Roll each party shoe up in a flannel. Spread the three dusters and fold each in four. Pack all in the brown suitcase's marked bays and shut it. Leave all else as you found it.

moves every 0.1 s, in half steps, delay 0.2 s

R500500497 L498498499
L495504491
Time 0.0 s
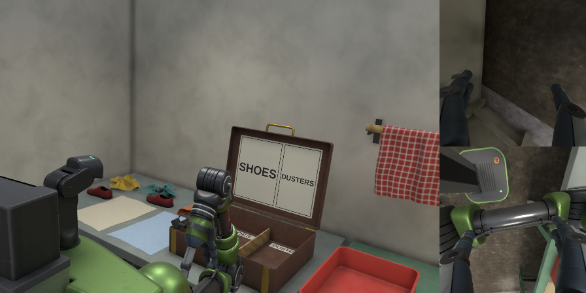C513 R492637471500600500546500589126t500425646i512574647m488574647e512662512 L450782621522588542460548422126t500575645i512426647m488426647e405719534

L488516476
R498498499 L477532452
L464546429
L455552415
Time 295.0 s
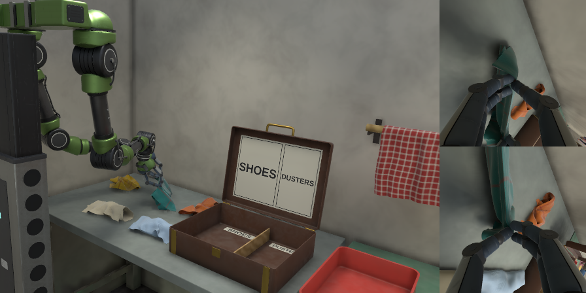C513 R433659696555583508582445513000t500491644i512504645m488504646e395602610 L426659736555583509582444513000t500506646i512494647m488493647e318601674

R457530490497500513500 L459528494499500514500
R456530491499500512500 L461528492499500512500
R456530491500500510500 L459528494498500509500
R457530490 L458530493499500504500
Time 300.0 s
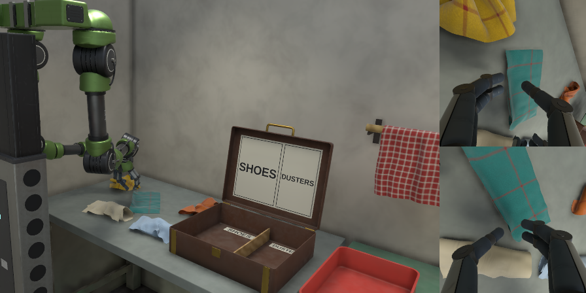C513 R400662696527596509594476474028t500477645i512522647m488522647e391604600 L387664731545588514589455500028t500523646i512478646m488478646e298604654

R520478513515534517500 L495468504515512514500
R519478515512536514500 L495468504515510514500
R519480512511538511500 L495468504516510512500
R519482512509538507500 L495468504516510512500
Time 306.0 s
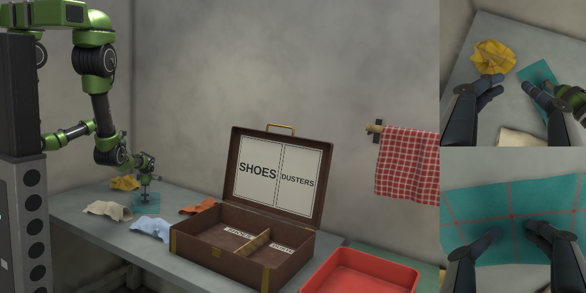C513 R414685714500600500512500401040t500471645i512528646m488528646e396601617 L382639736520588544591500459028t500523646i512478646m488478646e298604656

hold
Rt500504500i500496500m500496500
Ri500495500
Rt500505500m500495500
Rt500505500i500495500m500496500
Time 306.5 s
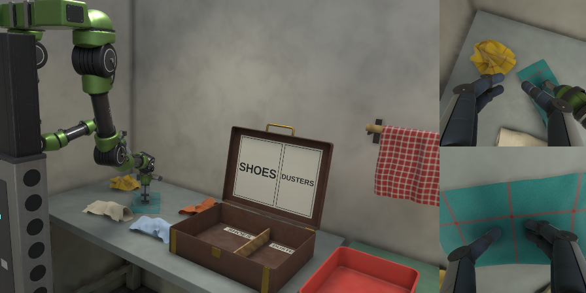C513 R414685714500600500512500401039t500471645i512528646m488528646e396601617 L382639736520588544591500459028t500523646i512478646m488478646e298604656

R498506496i500496500m500496500
Rt500504500i500496500m500496500
Rt500504500i500496500m500496500
R499504494t500504500i500496500m500496500
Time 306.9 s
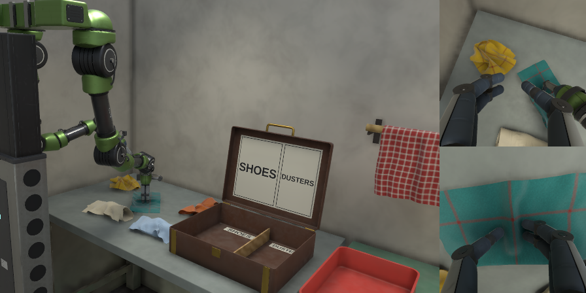C513 R414685714500600500512500401029t500477645i512523646m488523646e396601617 L382639736520588544591500459028t500523646i512478646m488478646e298604656

Rt500504500i500496500m500496500
Rt500504500i500496500
R498506496t500504501i500496501m500496501
Rt500504501i500496501
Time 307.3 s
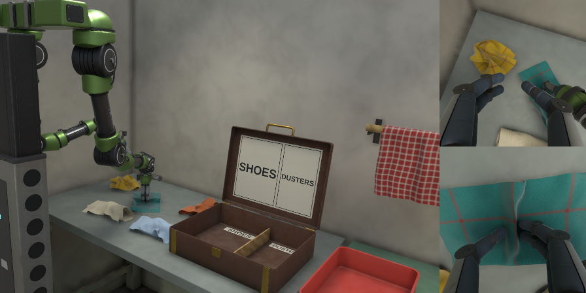C513 R414685714500600500512500401021t500481645i512519646m488519646e396601617 L382639736520588544591500459028t500523646i512478646m488478646e298604656

Rt500504500i500496500m500496500
R499506494t500505500i500495500m500495500
Rt500505500i500495500m500495500
R499504494t500505500i500495500
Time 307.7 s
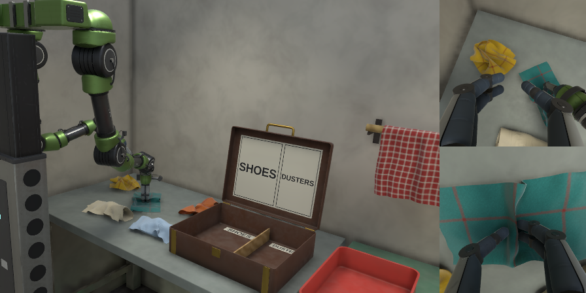C513 R414685714500600500512500401012t500485646i512515647m488515647e396601617 L382639736520588544591500459028t500523646i512478646m488478646e298604656

Rt500503500i500495500m500495500
Rt500500499i500495500m500494500
Ri500495500m500494500
Ri500494500m500494500
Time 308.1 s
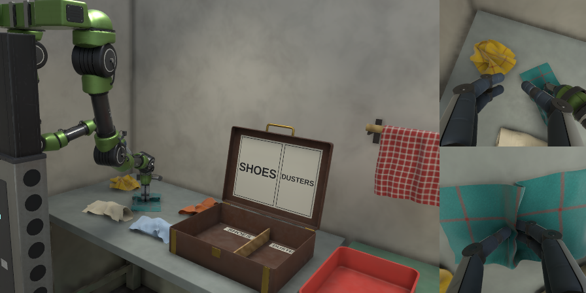C513 R414685714500600500512500401005t500488646i512510647m488512647e396601617 L382639736520588544591500459028t500523646i512478646m488478646e298604656

R498506496i500494500m500494500
Ri500494500m500494500
Rt500501500i500497499m500496499
R500504497t500506498i500495498m500495498
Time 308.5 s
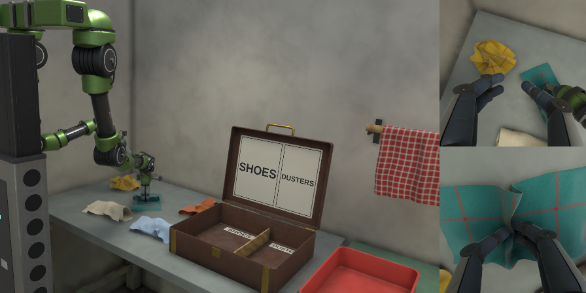C513 R414685714500600500512500401002t500486646i512505647m488506647e396601617 L382639736520588544591500459028t500523646i512478646m488478646e298604656

Rt500512496i500492496m500492496
Rt500515494i500490495m500489495
hold
R498504496
hold
R498506496
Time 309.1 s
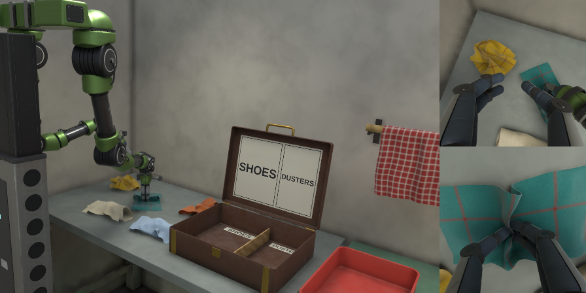C513 R414685714500600500512500401000t500486646i512503647m488504647e396601617 L382639736520588544591500459028t500523646i512478646m488478646e298604656

hold
hold
hold
hold
R499504494
hold
hold
R498506496
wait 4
R498504496
hold
hold
R500494497
R499488494
R499476494
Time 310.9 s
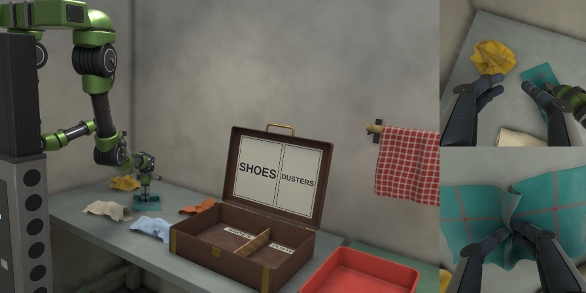C513 R414685714500600500512500401000t500486646i512503647m488504647e396601617 L382639736520588544591500459028t500523646i512478646m488478646e298604656

R498464496
R498456499
R498454499
R500456497
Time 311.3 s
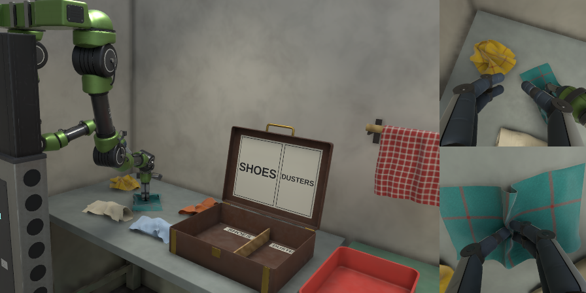C513 R414682713500600500512500401000t500487645i512503647m488504647e396601615 L382639737520588544591500459028t500523646i512478646m488478646e298604656

R500456497
R500454497500498500500
R498454496
R496454495500496500500
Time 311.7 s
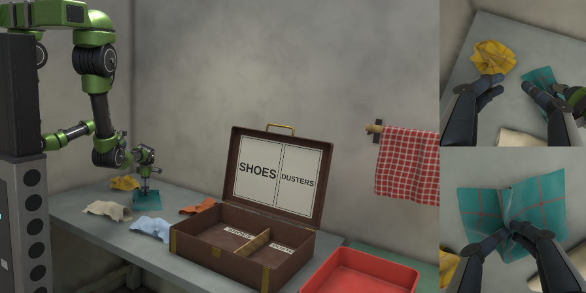C513 R414674713500600500512500401000t500487645i512503647m488504647e395602614 L382639736520588544591500459028t500523646i512478646m488478646e298604656

R496456495500496500500
R498456493500494500500
R498456493500492500500
R496456492500490500500
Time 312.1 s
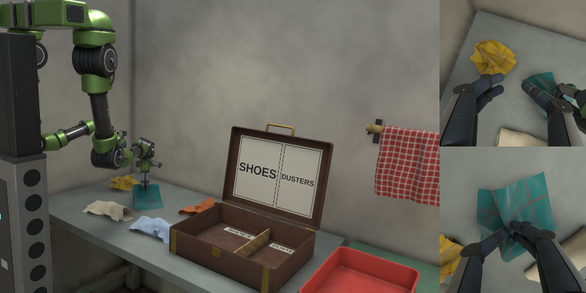C513 R414666713500600500514500401000t500487645i512503647m488504647e395602612 L382639736520588544591500459028t500523646i512478646m488478646e298604656

R496456492500490500500
R495456491500490500500
R495454491500490500500
R495454491500490500500
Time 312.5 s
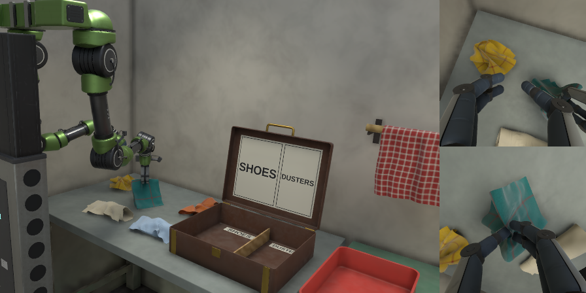C513 R413659712501600500519500402000t500487645i512503647m488504647e395602611 L382639736520588544591500459028t500523646i512478646m488478646e298604656

R497456490500490500500
R496464492499490502500
R498472493
R498482496
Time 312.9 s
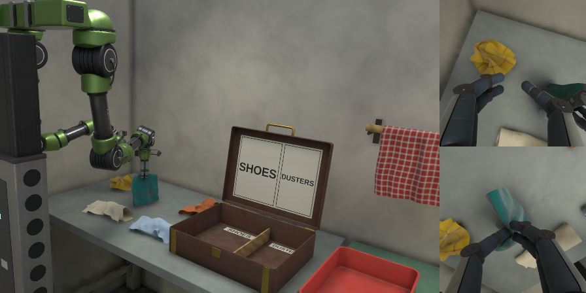C513 R413651711501600500525500403000t500487645i512503647m488504647e395602610 L382639736520588544591500459028t500523646i512478646m488478646e298604656

hold
hold
hold
hold
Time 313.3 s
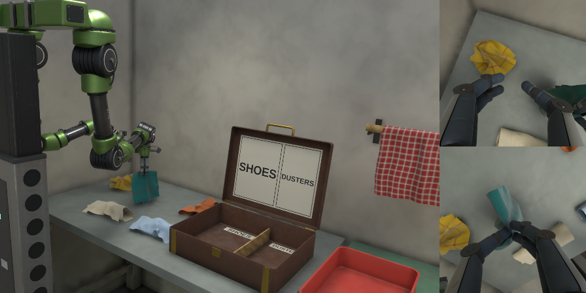C513 R412648710500600500527500404000t500487645i512503647m488504647e395602610 L382639736520588544591500459028t500523646i512478646m488478646e298604656

hold
hold
hold
hold
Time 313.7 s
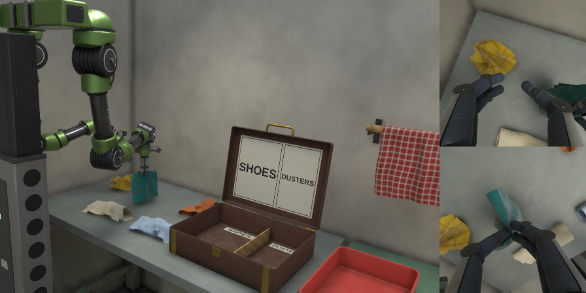C513 R412648710500600500527500404000t500487645i512503647m488504647e395602610 L382639736520588544591500459028t500523646i512478646m488478646e298604656

hold
hold
hold
hold
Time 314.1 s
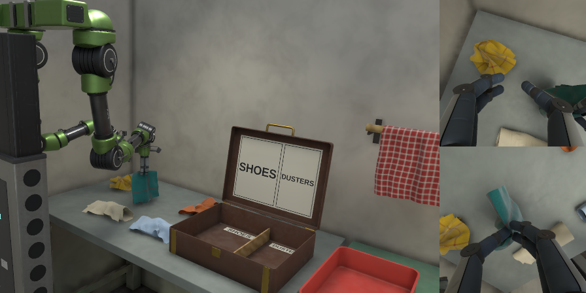C513 R412648710500600500527500404000t500487645i512503647m488504647e395602610 L382639736520588544591500459028t500523646i512478646m488478646e298604656

hold
hold
hold
hold
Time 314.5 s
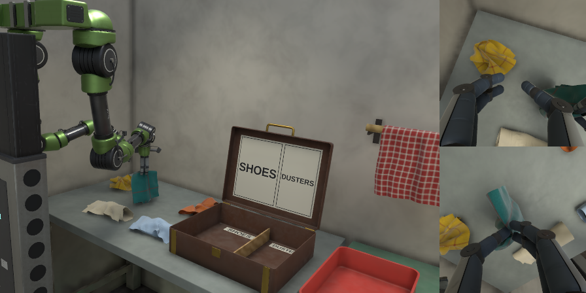C513 R412648710500600500527500404000t500487645i512503647m488504647e395602610 L382639736520588544591500459028t500523646i512478646m488478646e298604656

hold
hold
hold
hold
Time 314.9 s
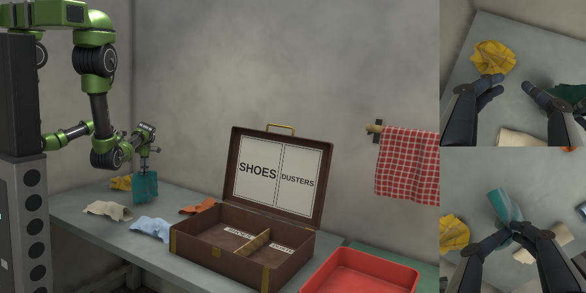C513 R412648710500600500527500404000t500487645i512503647m488504647e395602610 L382639736520588544591500459028t500523646i512478646m488478646e298604656

hold
hold
hold
hold
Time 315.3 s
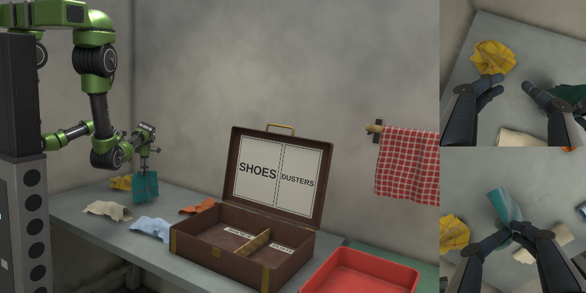C513 R412648710500600500527500404000t500487645i512503647m488504647e395602610 L382639736520588544591500459028t500523646i512478646m488478646e298604656

hold
R495498491503490500500
R489498484507480501500
R486498476509472502500
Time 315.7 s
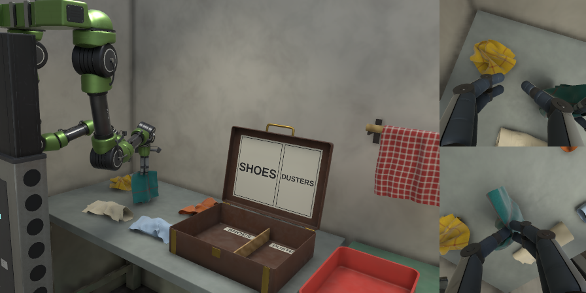C513 R412648710500600500527500404000t500487645i512503647m488504647e395602610 L382639736520588544591500459028t500523646i512478646m488478646e298604656

R484500472509468505500
R484500472511466506500
R482500474511466506500
R482502474512466507500
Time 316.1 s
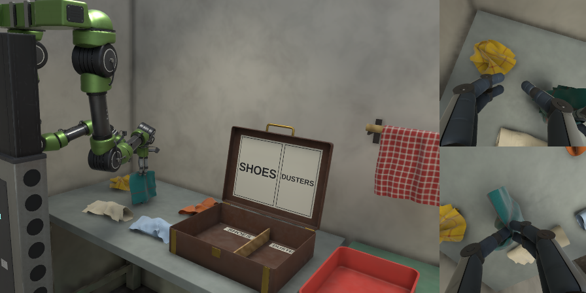C513 R411647707499600504541504409000t500487645i512503647m488504647e394603606 L382639736520588544591500459028t500523646i512478646m488478646e298604656

R484502475511466509500
R488504473513466510500
R495506471513466513500
R504510465513466513500
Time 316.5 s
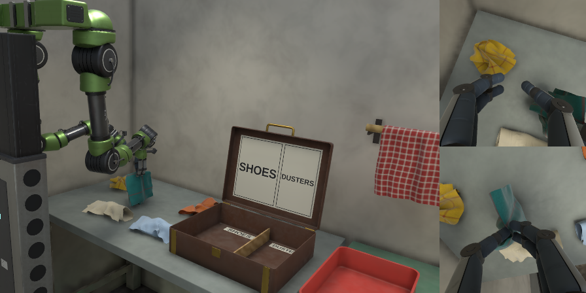C513 R407648703493599510558512420000t500487645i512503647m488504647e393604602 L382639736520588544591500459028t500523646i512478646m488478646e298604656

R512514461513466515500
R519516462512472514500
R523518464512480514500
R524520468510488510500
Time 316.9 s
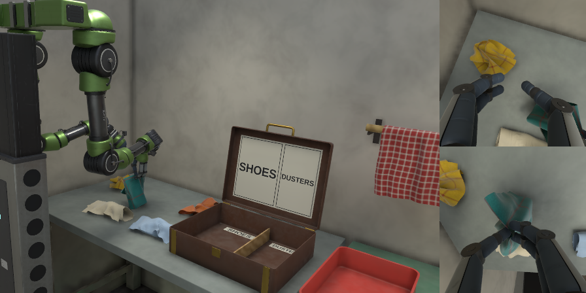C513 R407649697483597515572523434000t500489645i512503646m488503647e393604599 L382639736520588544591500459028t500523646i512478646m488478646e298604656

R525522471508492509500
R528524474505496506500
R528526474504498508500m500491495
R530528475504498508500
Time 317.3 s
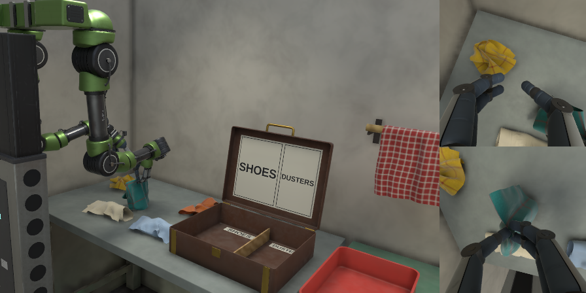C513 R411653692475595520576532444000t500489645i512503646m488503647e393604598 L382639736520588544591500459028t500523646i512478646m488478646e298604656

R528530476504498505500
R528530476504498505500
R528530476504500505500
R530530475505500506500
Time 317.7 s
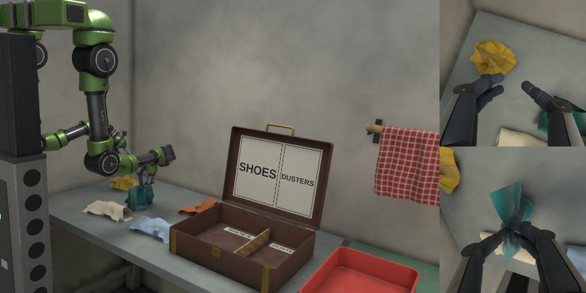C513 R417658688470593522575537446000t500489645i512503646m488503646e394604598 L382639736520588544591500459028t500523646i512478646m488478646e298604656

R528530476505500506500
R528530476505500506500
R528530476505500506500
R530528478505500506500
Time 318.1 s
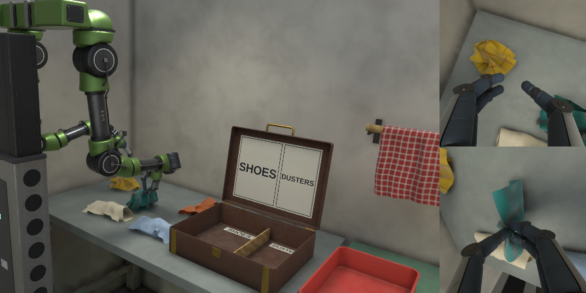C513 R422663684466591524574542447000t500489645i512503646m488503646e395604599 L382639736520588544591500459028t500523646i512478646m488478646e298604656

R529528479504500505500
R527528478503500502500
R527528478503500502500
R527526478
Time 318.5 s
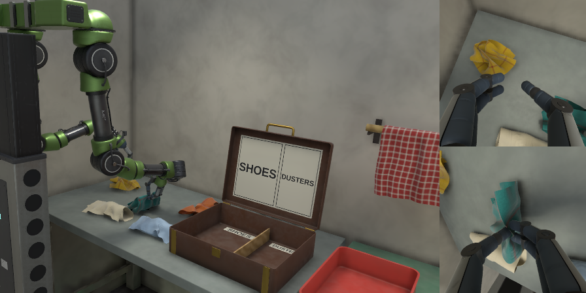C513 R427668680462589527572546448000t500489645i512503646m488503646e398603601 L382639736520588544591500459028t500523646i512478646m488478646e298604656

R526526480
R526526480
R525524481
R523522480
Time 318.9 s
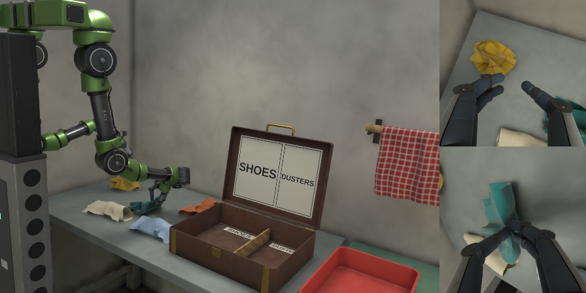C513 R432673677461588528571548449000t500489645i512503646m488503646e402603603 L382639736520588544591500459028t500523646i512478646m488478646e298604656

R523522480
R525520481498500499500
R523516483
R522512482
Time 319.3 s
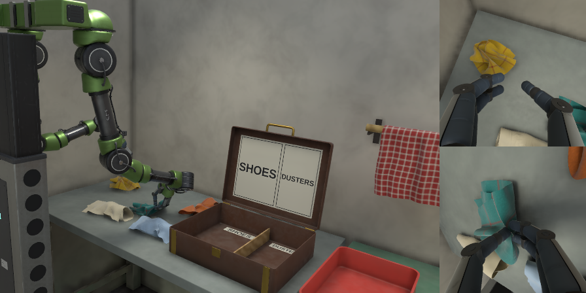C513 R436678674461588528571548449000t500489645i512503646m488503646e405602604 L382639736520588544591500459028t500523646i512478646m488478646e298604656

R522510482
R519510482
R519508485
R518504486
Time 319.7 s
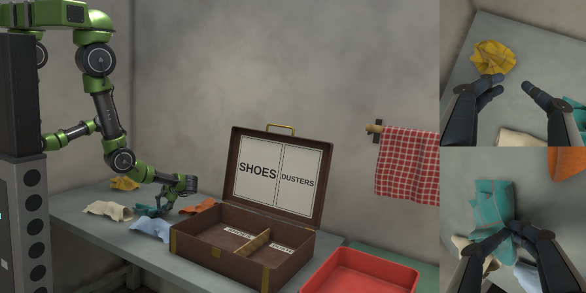C513 R440680671461588528571548449000t500489645i512503646m488503646e409601605 L382639736520588544591500459028t500523646i512478646m488478646e298604656

R517502488
R510502490
hold
hold
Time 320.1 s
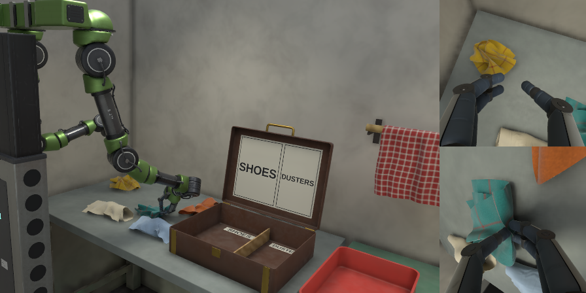C513 R444682668461588528571548449000t500489645i512503646m488503646e411601606 L382639736520588544591500459028t500523646i512478646m488478646e298604656

hold
hold
hold
hold
R497498500
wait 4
Rm500492496
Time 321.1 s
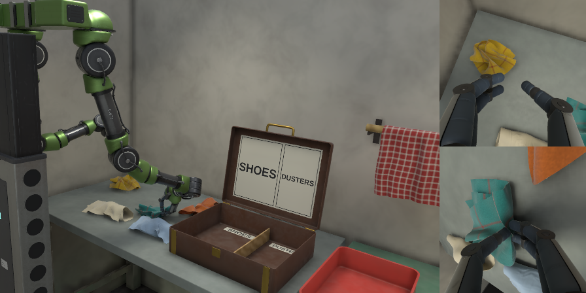C513 R444682668461588528571548449000t500489645i512503646m488503646e412601606 L382639736520588544591500459028t500523646i512478646m488478646e298604656

Rt500504497i500500498m500500498
Rt500494500i500513500m500513500
Rt500488501i500520501m500519501
Rt500486502i500520501m500520501
Rt500491501i500512501m500512501
Ri500505500
Rm500501500
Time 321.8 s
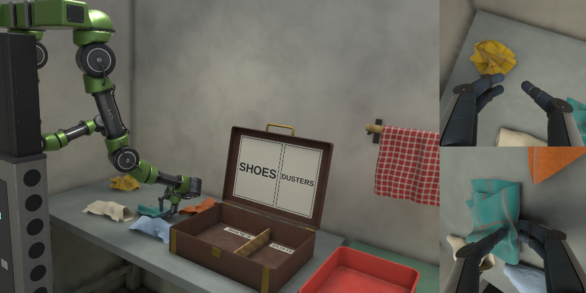C513 R444682668461588528571548449021t500480645i512518647m488518647e412601606 L382639736520588544591500459028t500523646i512478646m488478646e298604656

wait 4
R500496497
R504486495
R509474492
R514458488
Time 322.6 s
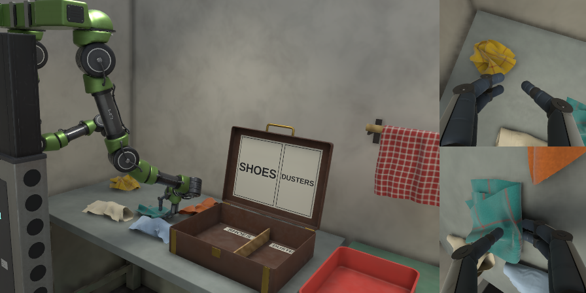C513 R444682668461588528571548449030t500476646i512523647m488523647e412601606 L382639736520588544591500459028t500523646i512478646m488478646e298604656

R514448485499504494500
R506442492497510488500
R496442499496518479500
R483450509494522475500
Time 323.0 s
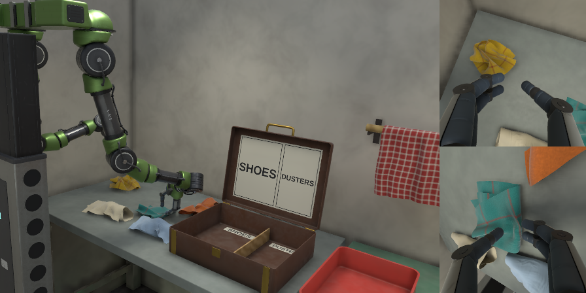C513 R447675666463589528572546448030t500476646i512523647m488523647e410601604 L383639736520588544591500459028t500523646i512478646m488478646e298604656

R475458513494526472500
R471464518493526469500
R471468518493526469500
R471468518493526469500
